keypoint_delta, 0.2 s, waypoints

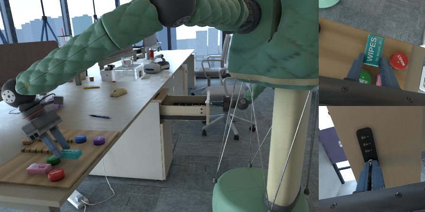R 370 535 1730, -98 0 21, 0 100 0, 4. L -316 331 671, 48 87 -8, -16 0 -99, 33. Base. Camera 1140, -2 29 96, 100 5 0

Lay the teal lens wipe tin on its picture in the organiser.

R500500500501504499501495499 L536473557496503522489503457 B500500500
